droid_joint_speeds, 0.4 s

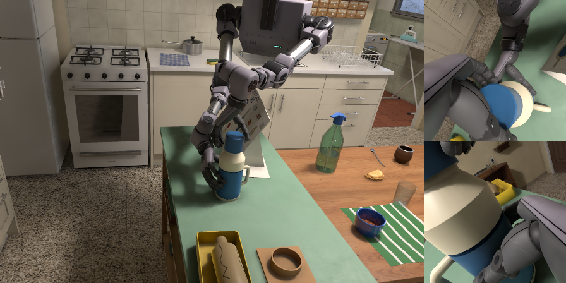R joints 32 -16 46 57 -38 -7, 633 93 900, 2 90 -43, 100 -2 0, 86, tips 15 -4 125, 25 98 126, 5 97 126, -15 95 122, -38 94 107. L joints 58 -17 48 3 -102 -68, 634 98 1055, -5 41 -91, -11 91 41, 85, tips 15 4 124, 25 -96 125, 5 -96 125, -15 -95 122, -37 -91 108. Torso joints 556. Base. Camera 1611 451 1582, -81 -36 -46, -44 89 8

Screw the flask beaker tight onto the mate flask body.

[0.00, 0.00, 0.00, 0.00, 0.00, 0.00, 0.26, 0.000, 0.000, 0.000, 0.000, 0.000, 0.000, 0.000, 0.000, 0.000, 0.000, 0.000, 0.000, 0.000, 0.000, 0.000, -0.18, -0.02, 0.27, -0.42, 0.21, 2.01, 0.15, 0.001, -0.003, 0.000, 0.000, 0.000, 0.000, 0.000, 0.000, 0.000, 0.000, 0.000, 0.000, 0.000, 0.000, 0.000, 0.000, 0.000, 0.000, 0.000]
